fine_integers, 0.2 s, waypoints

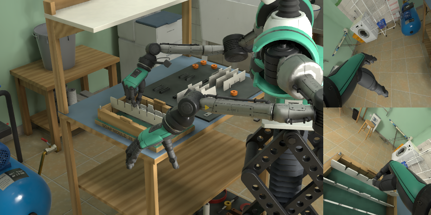R 555 -145 925, 3 4 -100, 56 83 5, 0, tips 15 40 125, 16 54 126, 7 45 65, -10 42 57, -22 41 52. L 336 449 1069, 0 0 -100, -100 0 0, 96, tips 15 12 123, 21 -106 124, 4 -106 125, -13 -107 122, -28 -104 102. Base. Camera 46 1548 1833, 21 -86 -47, -98 -22 -3
55527,-14463,92519,9186,29881,793,0,1536,4020,12472,1629,5365,12563,653,4450,6454,-1048,4240,5697,-2183,4120,5175,33622,44922,106898,-22208,22201,-52,9600,1509,1201,12308,2106,-10567,12423,400,-10621,12530,-1251,-10689,12154,-2811,-10441,10220,0,0,0

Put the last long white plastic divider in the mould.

55541,-14440,91852,9188,29879,795,0,1691,4817,12234,1709,4603,12329,652,4454,6448,-973,4175,5757,-2117,4032,5241,33666,44905,106837,-22227,22211,1,9600,1509,1201,12308,2106,-10567,12423,400,-10621,12530,-1251,-10689,12154,-2811,-10441,10220,-3,3,9
